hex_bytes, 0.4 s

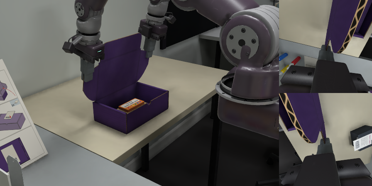R 27 363 1194, -19 98 8, -75 -20 63, 2. L -170 361 956, -13 98 17, 75 21 -63, 2. Base. Camera 543, -1 40 92, 100 1 0

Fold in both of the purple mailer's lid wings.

8267318037BB80AC51FFF82A8CA8088298063AEFEF800800800
